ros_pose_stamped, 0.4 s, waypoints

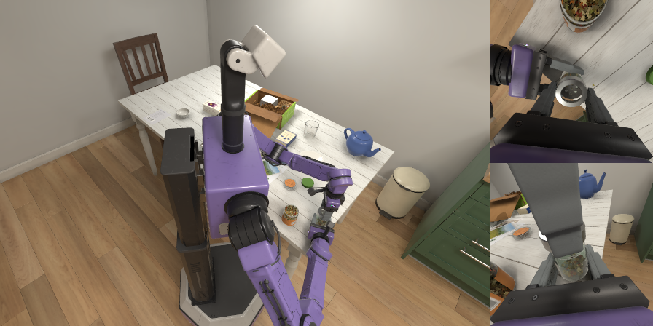R 440 -18 25, 44 85 -28, 89 -46 1, 53. L 437 -21 87, 0 0 -100, 30 95 0, 55. Base. Camera -16 -579 966, 13 70 -70, 99 -14 4
right_pose: {position: {x: 0.4401, y: -0.0178, z: 0.0247}, orientation: {x: -0.682, y: -0.418, z: -0.514, w: 0.311}}
right_gripper: {position: 0.0526}
left_pose: {position: {x: 0.4372, y: -0.0209, z: 0.0873}, orientation: {x: -0.154, y: -0.988, z: -0.002, w: 0.001}}
left_gripper: {position: 0.0552}
base: {forward: 0.0000, left: 0.0000, turn_left: 0.000}

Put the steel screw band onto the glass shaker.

right_pose: {position: {x: 0.4397, y: -0.0176, z: 0.0247}, orientation: {x: -0.679, y: -0.421, z: -0.516, w: 0.309}}
right_gripper: {position: 0.0416}
left_pose: {position: {x: 0.4391, y: -0.0209, z: 0.0751}, orientation: {x: -0.080, y: -0.997, z: -0.001, w: 0.006}}
left_gripper: {position: 0.0430}
base: {forward: -0.0002, left: 0.0000, turn_left: 0.000}
